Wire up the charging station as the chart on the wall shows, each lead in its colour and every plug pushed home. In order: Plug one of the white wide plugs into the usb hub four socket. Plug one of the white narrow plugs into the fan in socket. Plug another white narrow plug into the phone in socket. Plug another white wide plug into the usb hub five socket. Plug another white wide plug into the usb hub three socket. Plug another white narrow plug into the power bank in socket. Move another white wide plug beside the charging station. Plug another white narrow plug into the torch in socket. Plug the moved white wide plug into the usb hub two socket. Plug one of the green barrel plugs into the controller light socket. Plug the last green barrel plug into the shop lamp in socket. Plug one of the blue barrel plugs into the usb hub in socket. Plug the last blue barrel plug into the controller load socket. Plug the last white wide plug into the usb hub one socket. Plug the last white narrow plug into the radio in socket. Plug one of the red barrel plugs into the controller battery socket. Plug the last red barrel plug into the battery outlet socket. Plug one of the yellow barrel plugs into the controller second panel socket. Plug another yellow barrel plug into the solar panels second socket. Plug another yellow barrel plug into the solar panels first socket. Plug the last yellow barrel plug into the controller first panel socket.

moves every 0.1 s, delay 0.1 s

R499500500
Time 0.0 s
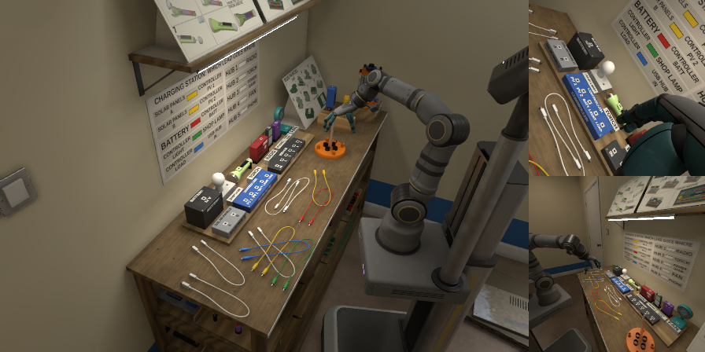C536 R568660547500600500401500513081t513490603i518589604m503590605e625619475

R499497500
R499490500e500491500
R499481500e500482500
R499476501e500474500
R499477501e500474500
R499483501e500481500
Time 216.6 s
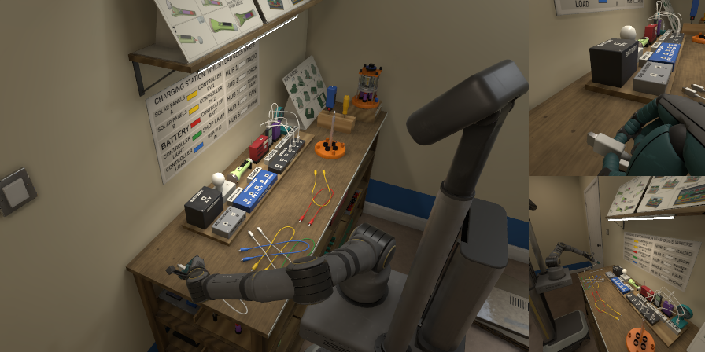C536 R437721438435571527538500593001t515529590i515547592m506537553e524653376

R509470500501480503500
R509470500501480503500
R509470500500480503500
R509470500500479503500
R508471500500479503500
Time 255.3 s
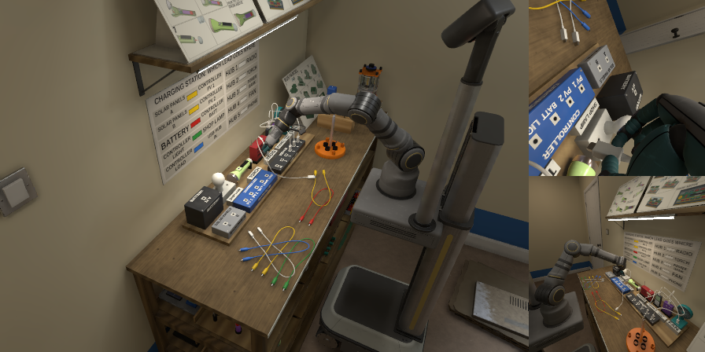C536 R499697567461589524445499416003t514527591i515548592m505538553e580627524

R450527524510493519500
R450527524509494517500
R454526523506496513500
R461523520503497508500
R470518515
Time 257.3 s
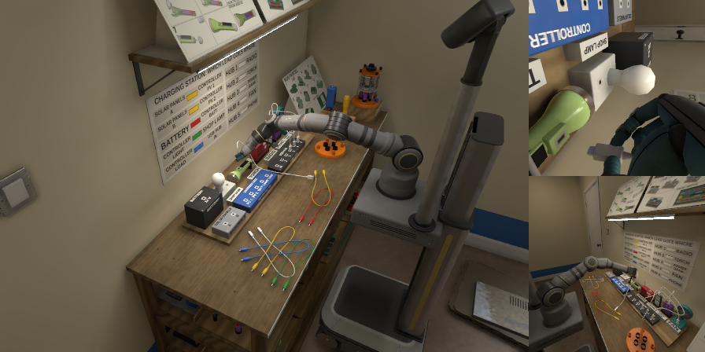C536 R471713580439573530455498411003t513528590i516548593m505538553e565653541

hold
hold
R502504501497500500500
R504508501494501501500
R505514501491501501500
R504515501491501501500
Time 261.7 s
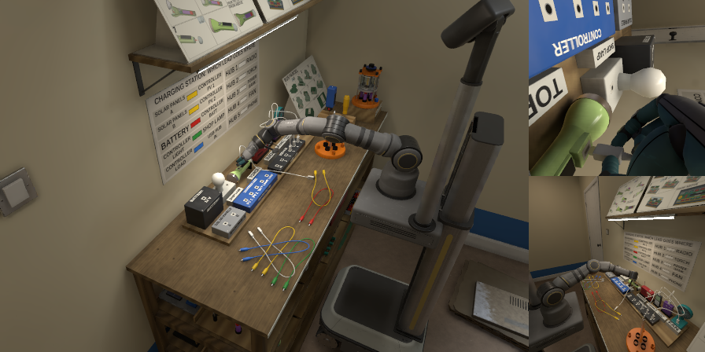C536 R472720580440576523456492410004t514527591i515548593m505538553e564658545

R497501500
R499502500
R500503500
R502503500
R502503501
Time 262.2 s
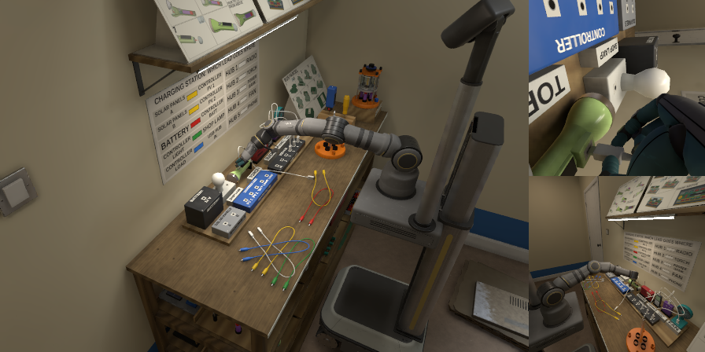C536 R471721580440577523457493410004t514527591i515548593m505538553e564659545

Rt502509497i502491495
R501502501t502510496i502490494
Rt502511495i502489493
Rt503512494i503488492
Rt503513494i503487492
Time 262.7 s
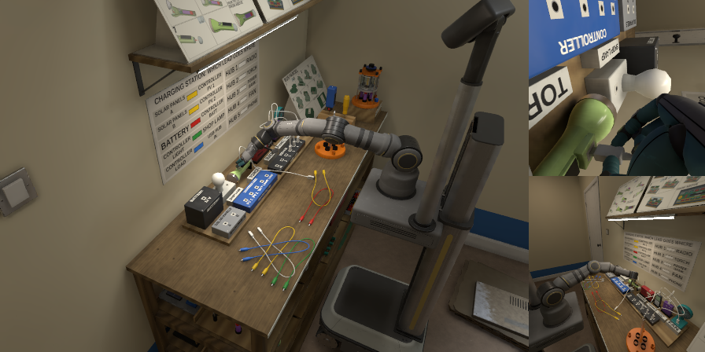C536 R471721580440577523457493410003t513527591i516548593m505538553e564659545

Rt503514493
hold
Rt503517491i504484489
R500502501t504523485i505478483
R500504501t505525483i506477481
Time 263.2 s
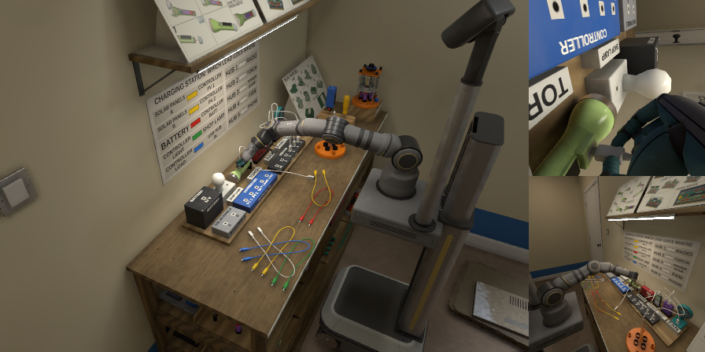C536 R471721580440577523457493410004t513527591i515548593m505538553e564659545

hold
R500506502
R500506502
R500507502
hold
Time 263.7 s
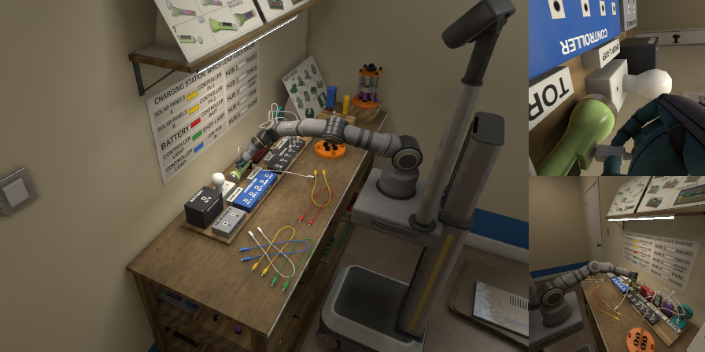C536 R471722579440576523457493410003t513528590i515549593m505538553e563660545

hold
R501506503
hold
hold
R500507503
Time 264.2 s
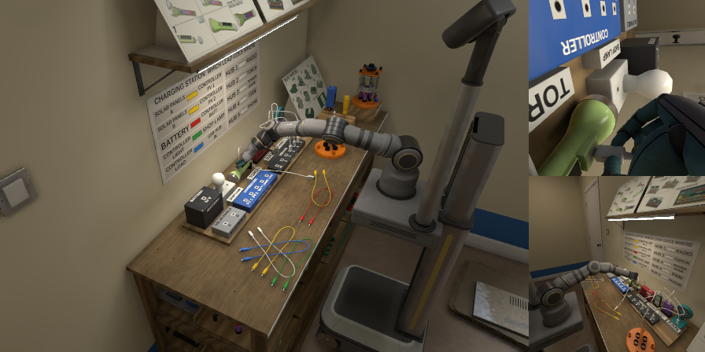C536 R471722579439576523457493410003t512528590i515549593m505538553e563660545

R500508504
R500510504
R501511505
hold
hold
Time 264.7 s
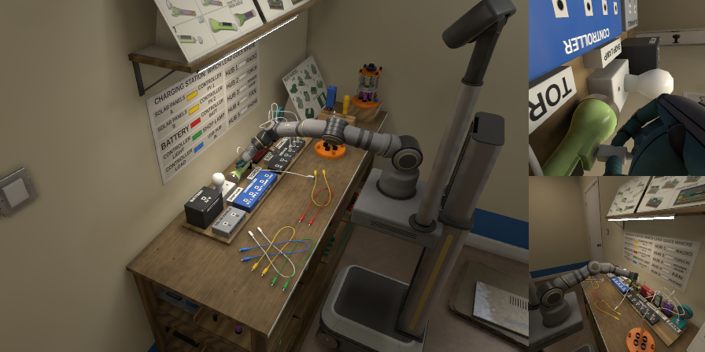C536 R471723580439576522457492410003t511529590i515549593m505538553e563660546

hold
R500507504500506499500
R500506504500510499500
R501506504500507499500
R501506504500498500500
R501505504500488500500
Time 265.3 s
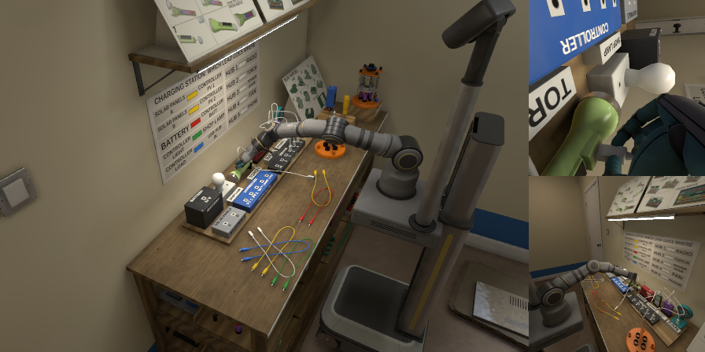C536 R471723580441577526451492413003t512529590i515549593m505538553e563659544

R501505504500484500500
R501506504500492499500
R501506503500502499500
R501506503501507499500
hold
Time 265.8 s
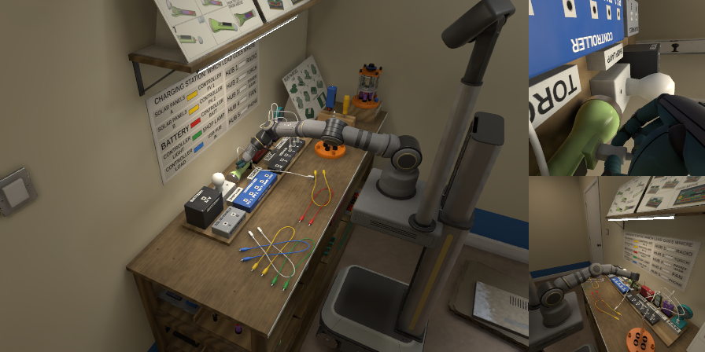C536 R471723580439577519461492408003t512529590i515549593m505538553e564663548

hold
R501506503500501500500
hold
hold
hold
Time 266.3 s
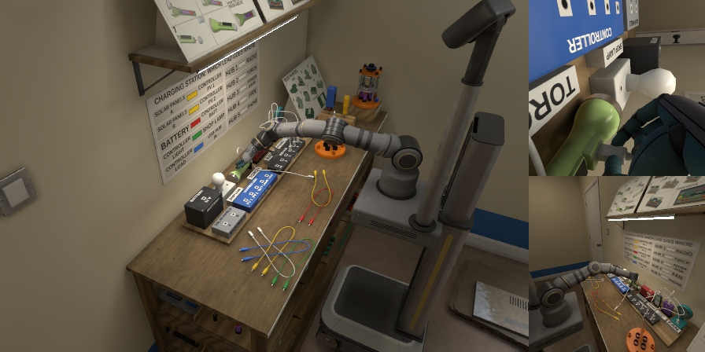C536 R471723580439576522457492410003t512529590i515549593m505538553e563661546

R501507504
R502508504
R502509504
R502510505
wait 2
R502509504
hold
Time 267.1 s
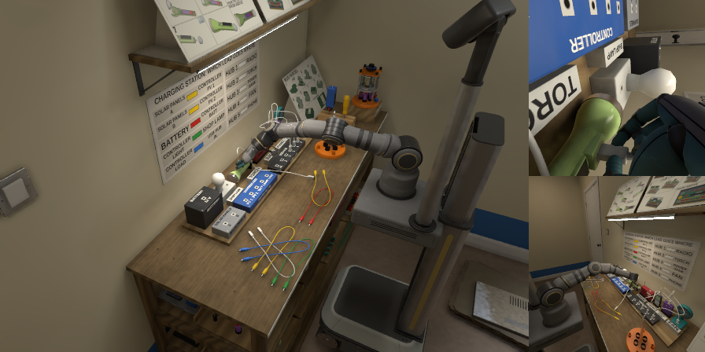C536 R471724580439576522457492410002t511529590i515550593m505538553e563661547

hold
hold
R502505503
R502502503
R501500502
R501498502
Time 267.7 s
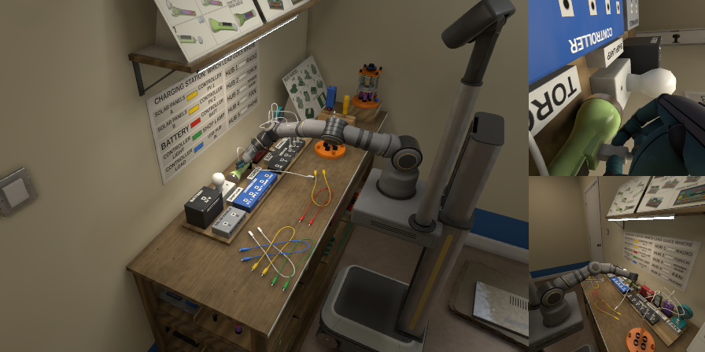C536 R471724580439576522457492410002t511529590i515550593m505538553e563661546

R501497502
R501496502
hold
hold
R501499502t504519489i504480486
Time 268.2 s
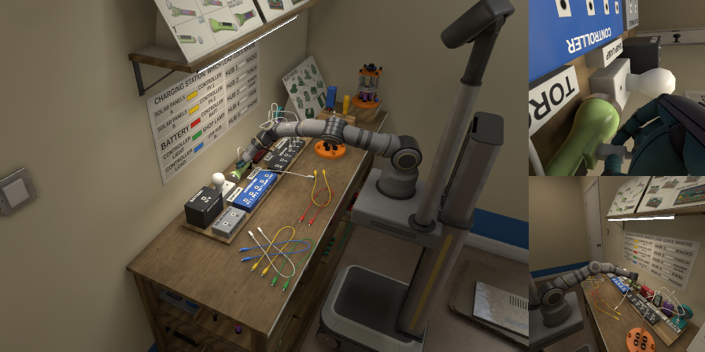C536 R471723580440577522457492410002t513529590i515549593m505538553e564660546

R501501502t500507497i501492496
R501502501t499499500i500501500
R502501501t499498500
R504497500t500497500i500502500
R507491498t500497500i500502500
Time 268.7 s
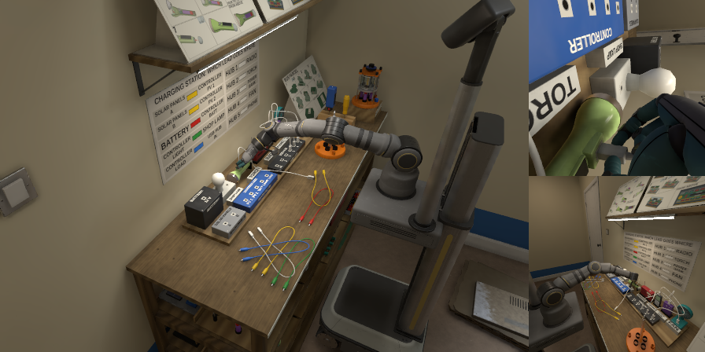C536 R471723580440577523457492410005t512528590i515551594m505538553e564660546

R512479497500500499500t500495500i499506499m500500501
R514467495500500497500t501495500i499507498m500499505e504474484
R512453496500499494500i499504498m500498506
R509444497500500490500t502498500i500501499m500499506
R511440496499501487500m500500505
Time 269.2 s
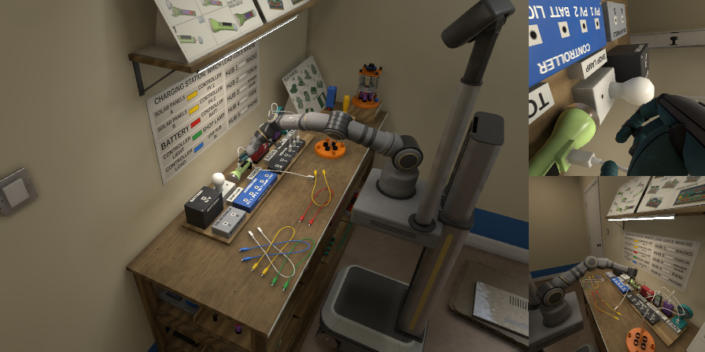C536 R476712578443579522457494410013t513522590i514558592m505536558e565652541

R518442491497504484500
R529454486495508483500
R538467481493511483500m500500501
R546479477492513483500m500500501
R550486475490513484500
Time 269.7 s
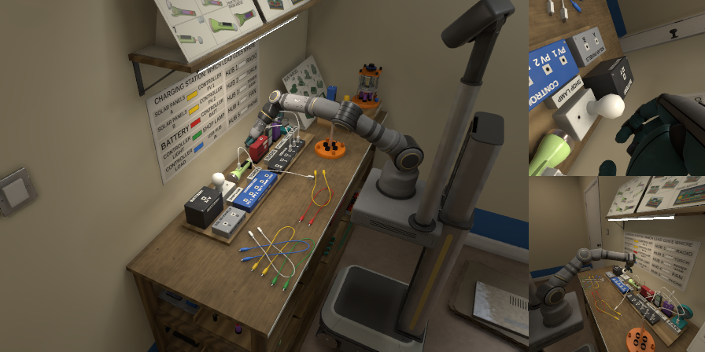C536 R486692573463591522448499415013t514522590i514557592m505537562e570640535

R551490474489514484500
R552491475489514485500e527472473
R552492475488514485500
R552492475488514486500
R549492476487513487500
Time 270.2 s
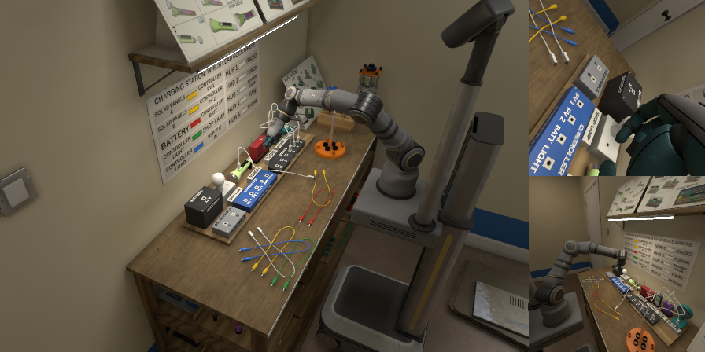C536 R508688562487598512432500427013t514522590i514557592m505537562e581626523

R546493477488512488500
R539494481489511490500
R532496485491509492500
R520497491
hold
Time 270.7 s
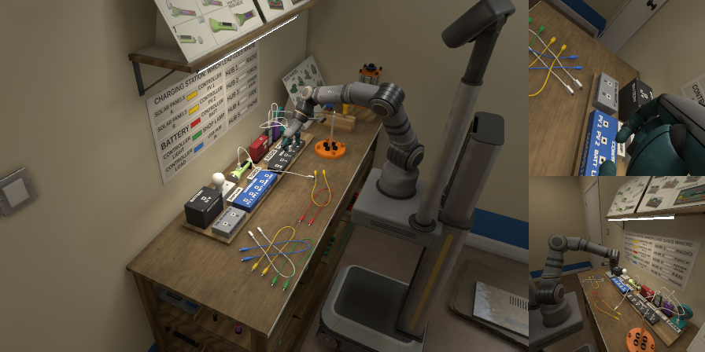C536 R526685553502600497420500439013t514522590i514557592m505537562e595617518

R503500499
hold
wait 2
R502503509498496498500t500499500
R504506517497492497500
R507511529495487495500
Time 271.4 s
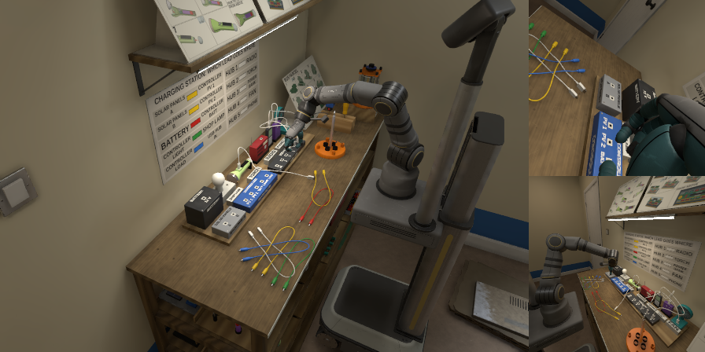C536 R528685553503600496421500439013t514522590i514557592m505537562e596616519

R509514536493483494500
R511519542492481492500
R512522543492480492500
R512527544493480491500
R512531543494480491500
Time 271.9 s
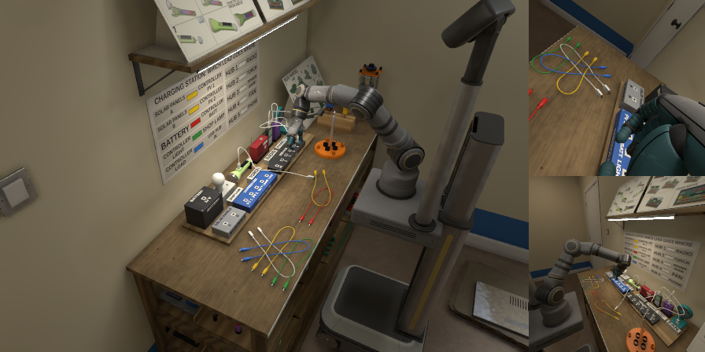C536 R532691566514598489437500422014t514521590i514557592m505537562e580626531

R512537543494479490500e479543553
R512542542495480490500e487543555
R511549537496482492500e493543552
R509554531497486494500e495545542
R506555519498491496500
